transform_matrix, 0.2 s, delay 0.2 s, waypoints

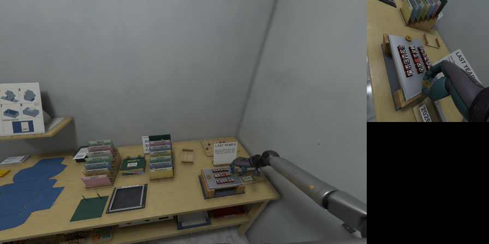R 477 -220 106, 0 0 -100, 71 71 0, 17, tips 15 31 124, 24 61 125, 7 64 125, -10 43 56, -22 42 51. Base. Camera 30 145 785, 84 -6 -54, -7 -100 0
matrix: -0.706 0.708 -0.005 0.477 0.708 0.706 0.001 -0.220 0.004 -0.002 -1.000 0.106; gripper: 0.017; thumb: 0.015 0.031 0.124; index: 0.024 0.061 0.125; middle: 0.007 0.064 0.125; ring: -0.010 0.043 0.056; little: -0.022 0.042 0.051
base: 0.000 0.000 0.000

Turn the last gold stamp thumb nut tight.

matrix: -0.438 0.899 0.004 0.477 0.899 0.438 0.001 -0.220 -0.001 0.004 -1.000 0.106; gripper: 0.022; thumb: 0.015 0.028 0.124; index: 0.024 0.065 0.125; middle: 0.007 0.068 0.124; little: -0.021 0.041 0.052
base: 0.001 -0.001 0.000
